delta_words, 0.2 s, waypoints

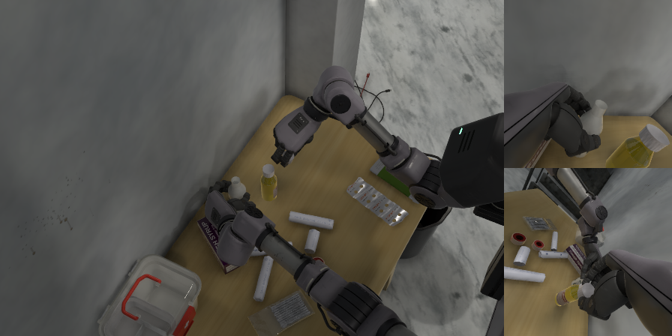R 37 1439 936, -21 97 7, -72 -11 -69, 19, tips 15 31 123, 22 65 125, 5 65 124, -12 43 56, -28 40 50. L -94 1526 892, 40 57 71, 87 0 -49, 38, tips 15 -20 124, 23 -72 125, 5 -73 125, -12 -41 56, -27 -39 52. Base. Camera 1600, -3 85 53, 100 4 0

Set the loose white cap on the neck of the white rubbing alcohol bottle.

R left 54 up 1 near 17 tipnear 2 tipright 5 close 15t503523492i499489497m500489496r500500500l500500500 L right 1 down 4 near 1 tipaway 0 close 14t503466489i499518496m500518494r500500500l500499499 B500500500
